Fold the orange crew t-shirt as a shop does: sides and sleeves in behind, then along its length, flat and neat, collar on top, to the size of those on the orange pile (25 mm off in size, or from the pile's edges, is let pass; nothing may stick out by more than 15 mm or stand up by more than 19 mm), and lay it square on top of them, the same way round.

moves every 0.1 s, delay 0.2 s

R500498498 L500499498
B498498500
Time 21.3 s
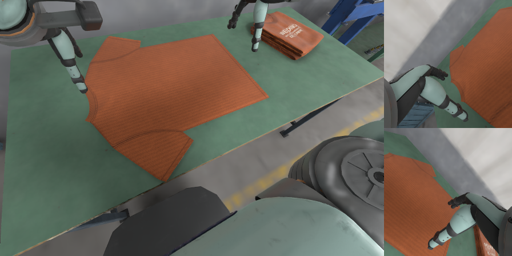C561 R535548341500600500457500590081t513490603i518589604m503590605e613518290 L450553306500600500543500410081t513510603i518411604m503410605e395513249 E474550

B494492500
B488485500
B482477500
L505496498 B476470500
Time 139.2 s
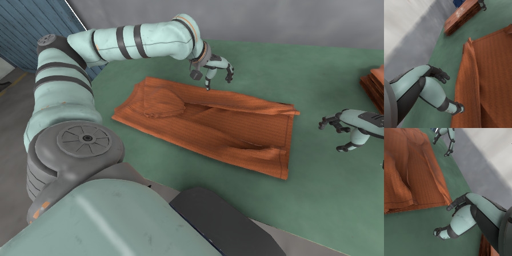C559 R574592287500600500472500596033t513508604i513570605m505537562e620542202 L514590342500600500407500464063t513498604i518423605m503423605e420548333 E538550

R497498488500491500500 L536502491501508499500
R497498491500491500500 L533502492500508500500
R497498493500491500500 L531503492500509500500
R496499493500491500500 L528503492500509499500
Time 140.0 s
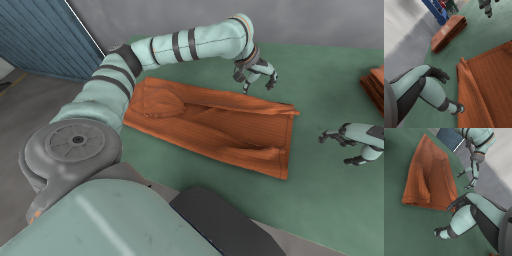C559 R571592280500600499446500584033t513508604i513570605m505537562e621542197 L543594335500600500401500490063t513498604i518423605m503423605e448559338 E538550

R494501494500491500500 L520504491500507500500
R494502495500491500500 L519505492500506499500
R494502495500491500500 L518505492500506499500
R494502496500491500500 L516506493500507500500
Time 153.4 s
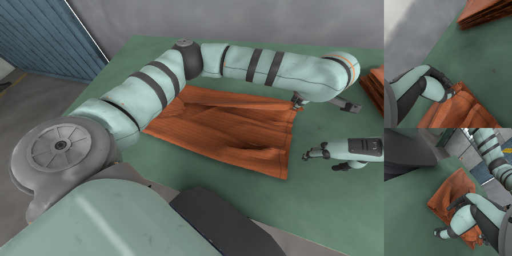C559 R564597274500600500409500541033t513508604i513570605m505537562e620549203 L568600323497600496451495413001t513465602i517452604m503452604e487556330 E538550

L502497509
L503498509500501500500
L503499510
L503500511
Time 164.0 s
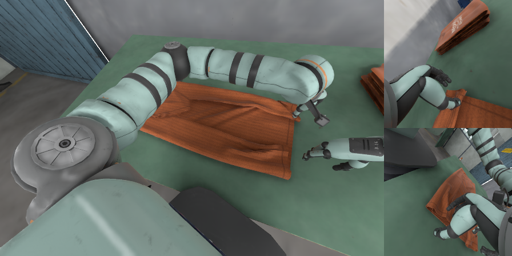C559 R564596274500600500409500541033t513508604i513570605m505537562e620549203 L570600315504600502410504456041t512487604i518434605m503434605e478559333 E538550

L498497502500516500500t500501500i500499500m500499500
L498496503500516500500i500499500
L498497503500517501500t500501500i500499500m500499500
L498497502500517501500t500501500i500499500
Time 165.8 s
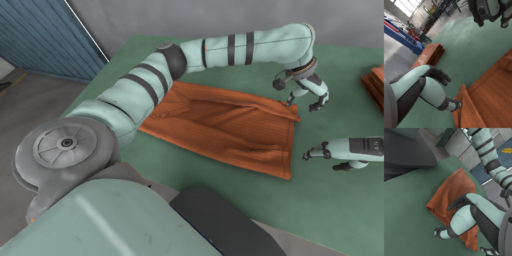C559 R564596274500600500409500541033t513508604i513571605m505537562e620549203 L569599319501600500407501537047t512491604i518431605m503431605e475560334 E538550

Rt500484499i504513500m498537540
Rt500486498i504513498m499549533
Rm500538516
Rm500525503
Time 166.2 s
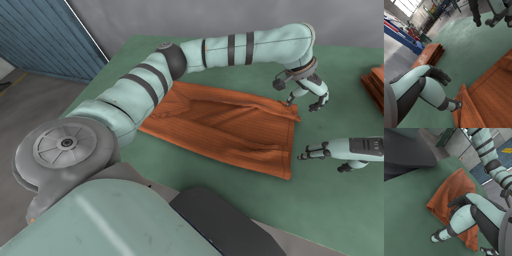C559 R564596274500600500409500541068t513494604i517585605m503565603e620549202 L569599319500600500407501537047t512491604i518431605m503431605e475560334 E538550

Rm500511499
hold
hold
R497499500t500509501i500492501m500494500 L499499500t500501500i500499500m500498500
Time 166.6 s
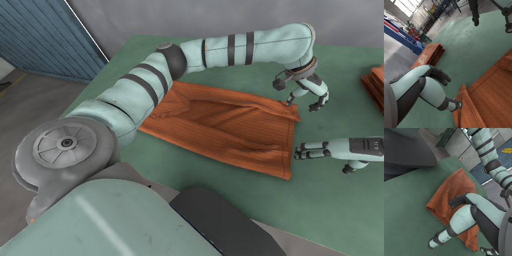C559 R564596274500600500409500541081t513490603i518589604m503589605e620549203 L569599319500600500407501537047t512491604i518431605m503431605e475560334 E538550

R496499501m500488500
R493500503500499499500i500492501 L499500500
R491501504t500505500i500495500m500495500 L499502501i500499500
R489502504500499500500t500505500i500495500m500496500 L499503501
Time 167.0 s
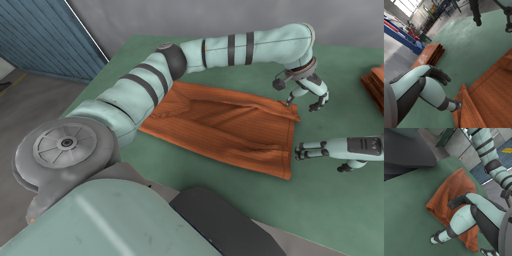C559 R563597275500600500409500541070t513498605i518581605m503580605e619549204 L569599319500600500407500537049t512491604i518430605m503429605e475560334 E538550

R488502504t500505500i500495500m500495500 L499503501
R487503505500499500500t500502500i500499500m500499500 L499504502
R487503505500498500500t500511500i500493500m500496500 L499504502
R488503505t500502500i500498500m500498500 L499504502
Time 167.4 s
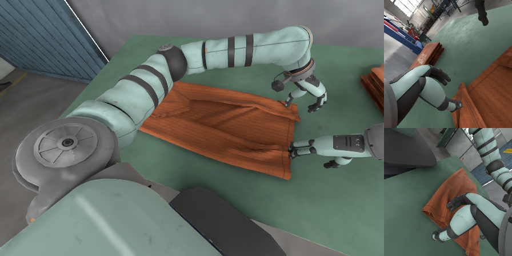C559 R558598277500600499408500539060t513503604i518576605m503575605e618551209 L569601320500600500407500537050t512491604i518430605m503429605e475561334 E538550

R489503504500499500500t500506500i500496500m500497500 L499504502
R491504503t501518498i500488499m500492499 L499505502
R493504502501499500500t500502500i500498500m500499500 L499505502
R495505501t500497500m500499500 L499504502
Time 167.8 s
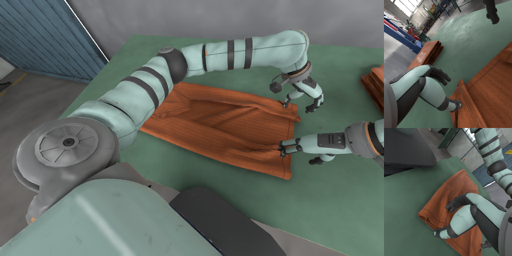C559 R554600279500600499407501538048t513511605i517570605m503572605e617553213 L569604321500600500407500537050t512491604i518430605m503429605e475563333 E538550

R496506500 L499504501500500501500
R496508500 L499504501
R497509500 L499503501
R497508500 L499502501
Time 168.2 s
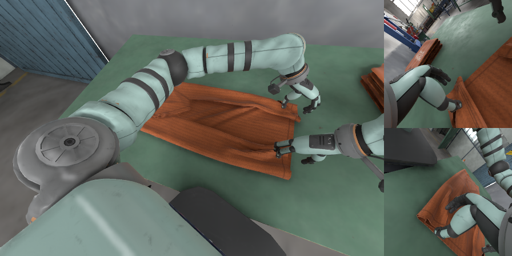C559 R552604280500600500407500537049t513509605i518571605m503571605e616555215 L569607322499600500407500537050t512491604i518430605m503429605e476564333 E538550

R497507500 L500502501
R498506500
R499504499 L499500500
hold
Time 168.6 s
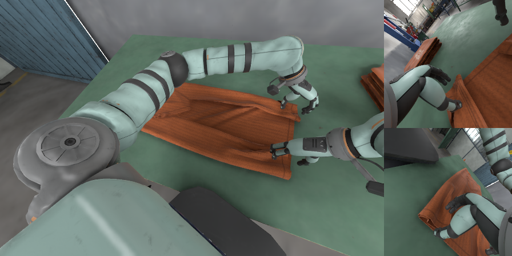C559 R551608280500600500407500537050t513508605i518571605m503571605e616558215 L569608323499600500407500537050t512491604i518430605m503429605e476565333 E538550

hold
L499498499
hold
R499499500
R499501500 L499502499
R499503499 L499505499
R498504499 L499506499
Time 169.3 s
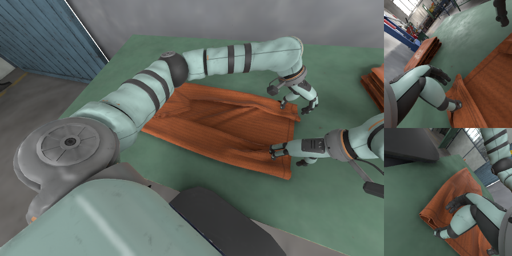C559 R551608280500600500407500537050t513508605i518571605m503571605e616558215 L569608323500600500407500537050t512491604i518430605m503429605e476565333 E538550

R498503500 L499507499
R498502500 L499507500
R498502500 L499506500
R498504500 L499506499
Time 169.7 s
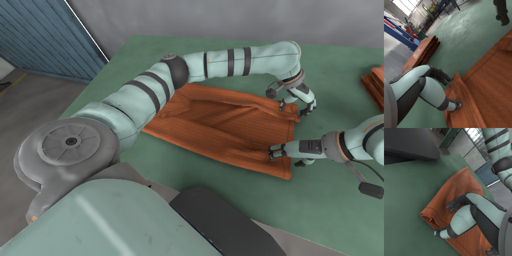C559 R551611280500600500407500537050t513508605i518571605m503571605e615560215 L569612323499600500407500537050t512491604i518430605m503429605e476567332 E538550

R498505499 L498507499
R499503499 Lt501500500
L499504500t502501501
R500500501 L499503501t503501501
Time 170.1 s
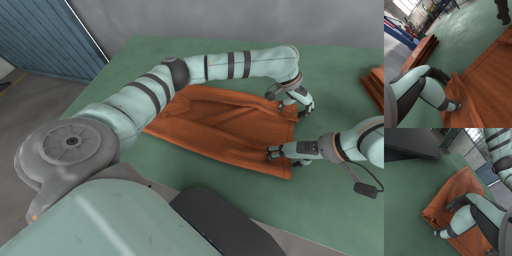C559 R551613281500600500407500537050t513508605i518571605m503571605e616561216 L570614323499600500407499537049t511491604i518430605m503429605e476568332 E538550

R500500501 L499502500
R500500500 Lt503501501
R499500500
R499500500 L498502500
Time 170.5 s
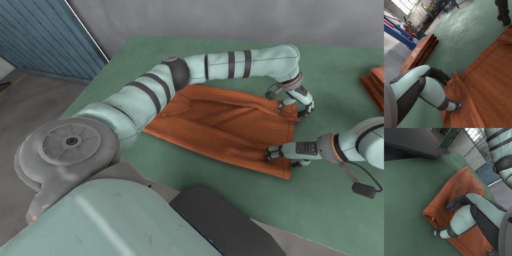C559 R550613281500600500407500537050t513508605i518571605m503571605e615562216 L570613323499600500407499537050t512492605i518430605m503429605e476568332 E538550

R500501500 L498501500
Rm500500501
L499502499500499499500t503502500
hold
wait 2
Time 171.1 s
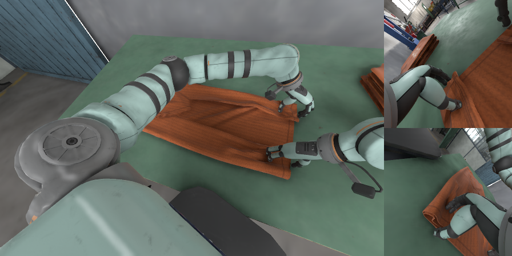C559 R550613281500600500407500537050t513508605i518571605m504571605e615562216 L569613323499600501407499536050t512492605i518430605m503429605e476568332 E538550

Rt500501500i500499500m500499500 Lt502499500i500502500m500502500
Rt500507500i500495500m500497500 Lt501494500i500505500
Rt500501500i500499500m500499500 Lt501485498i500510499m501505499
Ri500499500m500499500 Lt502478496i499514498m501508498
R500502499t499500500i500499500 Lt502478496i499512498m500508499
Rt500509499i500494500m500497500 Lt502487498m500507500
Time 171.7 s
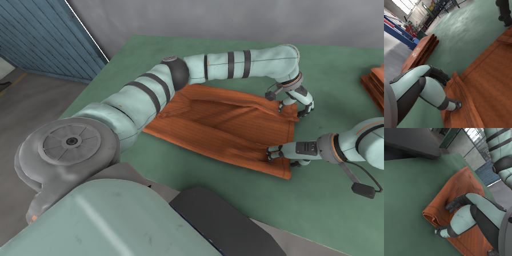C559 R551613281500600500407500537046t513511605i518569605m504569605e616562216 L569613323499600501407499536035t512483604i518439605m504434604e476568332 E538550

Rt501518497i500489499m500494499 Lt501497500i500503500m500505500
Rt502522495i500485498m500493499 Lt500502502i501500501
Rt501514497i500488498m500493499 L500501500t500503502m500502500
Rt500504499i500494499m500496500 Lt500504502i500499501m500501501
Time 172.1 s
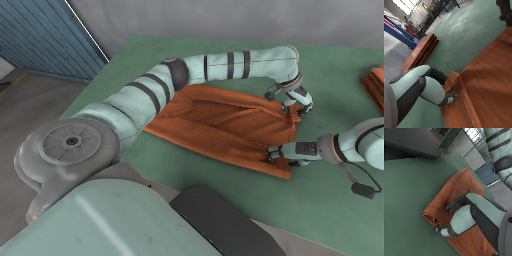C559 R550613281500600500407499537031t513521603i518563605m504566604e615562216 L569614323499600500407499536017t513473602i517445604m504441604e476568332 E538550

Rt499497502i500498500m500497501 Lm500502501
R500501500t499494502i500501501m500499501 Lt499504501
R500502500t499495502 Li500501500
hold
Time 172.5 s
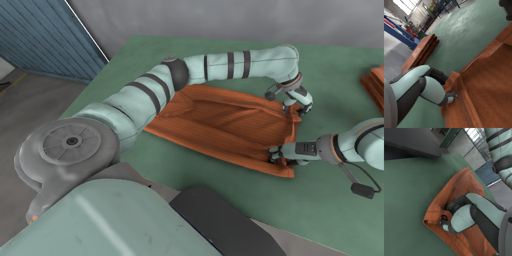C559 R550614281500600500407500537019t513526603i518556604m504559604e615562216 L570613323500600500407500536017t513473603i517444605m504443605e476568332 E538550

Rt500498501m500500501 L499502500t499504501
Rt500496501i500503501m500502501 Lt499507501i500497500m500497500
R501501500t500492501i500507501m500504501 Lt499511501i500493500m500494500
Rt500490501i500509501m500506501 Lt500513501i500491500m500492500
Ri500509501m500506501 Lt500513501
Rt500495500i500508501m500505501 Lt500512501
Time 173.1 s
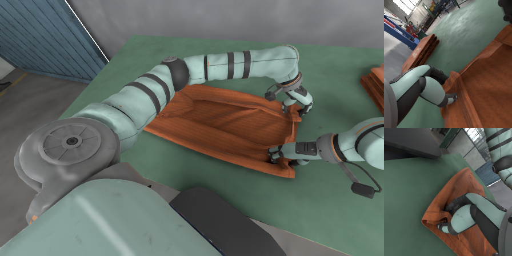C559 R550613281500600500407500537032t513517605i518560605m504562604e615562216 L570613323500600500407499536029t513479603i517438605m504437605e476568332 E538550

Ri500507501m500505501 L498502500t500511501
Ri500507501 Lt500511501
Rt500501500i500504500m499501501 Lt501505501i500501500m500501500
Rm499502501 Lt501499501
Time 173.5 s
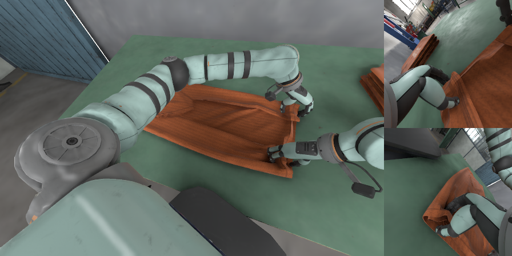C559 R551613281500600500407499537039t513514605i518565605m504566605e615562216 L570613323499600500407499536038t512485603i517435605m504435605e476568332 E538550

Rt500507499i500496499m500499500 Lt501489500i500505500m500503500
Rt501513498i500491499m500497500 Lt502482497i500510499m500505499
Rt501518496i500488498m500495499 L499502500t502479496i500511498m500506499
Rt501513497i500490499m500495499 Lt502486497m500505499
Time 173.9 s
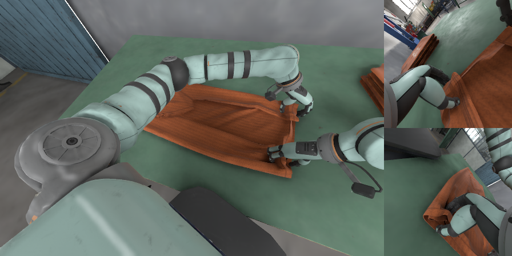C559 R551613281500600500407500537032t513519604i517563605m503564605e615562216 L569613323499600501407499536029t512480604i517440605m504438605e476568332 E538550

R501502499t500506499m500496500 Lt501495499i500503499
Rt500499501i500498501 L500500499t500503501i500499500m500500501
Rt500496502i500500501 Lt499510503i500495502m500497501
R500502499t500495502m500500501 Lt499513503i500493502m500496501
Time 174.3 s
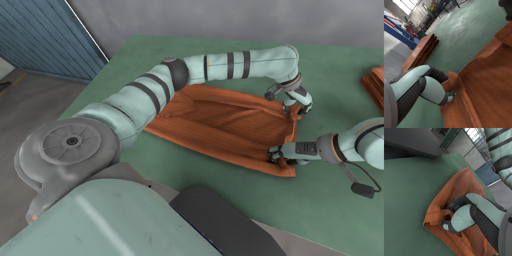C559 R550614281500600500407500537014t513530602i517555604m503558604e615562216 L569614323500600500407499536013t513470602i517445604m504442604e476568332 E538550

Lt500514503i500493502
L499502500t500513502i500496500
R500502499m500500501 Lt500512501i500499500
Ri500501501 Lt501512501
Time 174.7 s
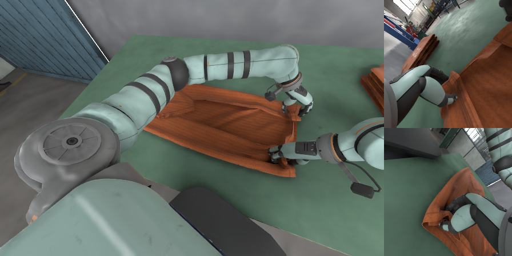C559 R550614281500600500407500537018t513526604i517555604m503558604e615562216 L570613323500600500407500536027t512478604i517438606m504439605e476568332 E538550

Rt500499501 Lt501509501i500502500m500501500
Rt500497501i500502501m500501501 Lt501501501
Rt500495501i501504501m500502501 Lt501489499i500506499m500503500
Rt500494500i501505501 Lt502481496i500511498m500505499
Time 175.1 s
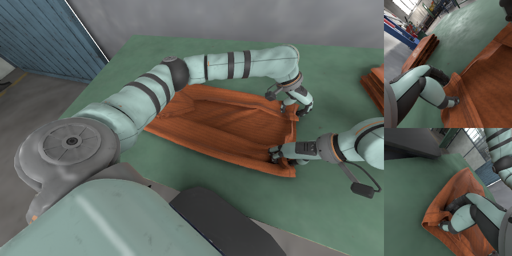C559 R550613281500600500407500537020t513524605i517555605m503558605e615562216 L570613323499600500407499536031t512483604i517439605m504439605e476568332 E538550

R500502499i501506501 Lt502479495i500511497m500506498
Rm500503501 Lt502487497i500507498
Ri500507501 L500500499t501497500i500502500m500502500
R500501499i500507500 L499501499t500502501i500499501m500500501
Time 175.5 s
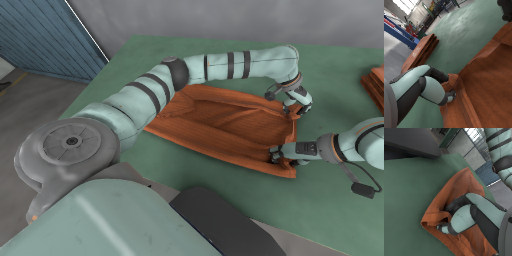C559 R550613281500600500407500537026t513519605i518556605m503559605e615562216 L569614323499600500407499536009t513468601i518448603m504445604e476568332 E538550

Rt500502500i500505500m500501501 Lt500503501
Rt500501500m500501501 Lt500505502i500498501m500499501
R499502500t500507499i500496500m500499500 L499502500t500509502i500496500m500498500
Rt501514497i500491499m500496499 Lt500511503i500495501m500498501
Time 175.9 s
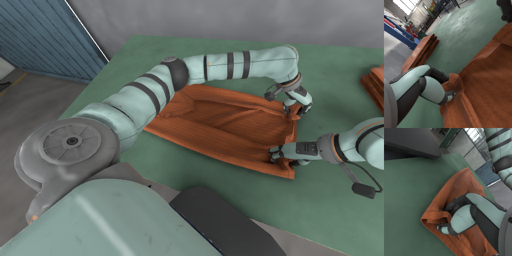C559 R550613281500600500407500537027t513520605i518559605m503559605e615562216 L569614323500600500407500536011t513469602i518446605m504444605e476568332 E538550

Rt501519494i500488497m500494498 Lt500511502
Rt501514496i500490498m500495499 L499503500t500512502
Rt500506498i500494499 Lt500510502i500501500m500501500
R500501499t500500501i500498500m500499501 Lt500510503
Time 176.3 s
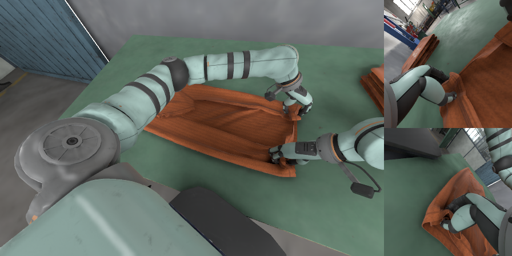C559 R550614281500600500407500537005t514534601i518550603m503554603e615562216 L570613323500600500407500536019t513473603i518442605m504443605e476568332 E538550

Rt500498501i500499500m500500501 L498503500i500502500
R500502500t500496502i500500501 L498503500t501510502
L498503501t501504501
Rt500496501i500502501m500501501 Lt501493498i500506498m500504499
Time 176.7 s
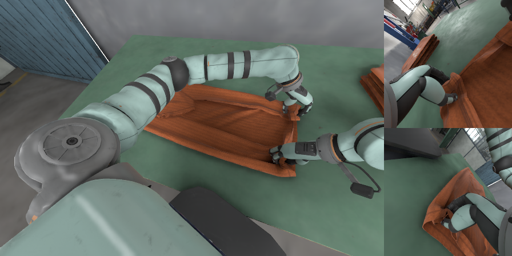C559 R550614281500600500407500537008t513531603i518549604m503553604e615562216 L570613323500600500407499536020t512477604i518444605m504443605e476568332 E538550

Rt500495501i500504501 L499503500t502484495i500511497m500506498
Rt499494501i500505501m500502501 L499502500t502482494i500512496m500507498
R501502499t500497501i500504501 Lt502484494i500509497m500505498
Rt500504499i500500501m500501501 Lt502487495i499508497m500505498
Rt501513497i500495499m500498500 L499501499
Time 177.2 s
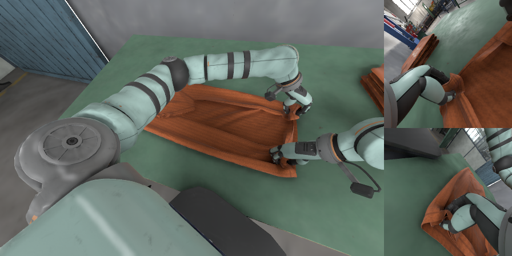C559 R550614281500600500407500537013t513526604i518550604m503553604e615562216 L569614323499600500407499536005t513467602i518451604m504448604e476568332 E538550

R500501500t502519493i499490497m500495499 Lt501489496m500504499
L500502500t501490497i500507498
Rt501509497i500494498 Lt501492498i500506499
R500502499t501504499i500497499m500500501 Lt501495499i500505499m500503500
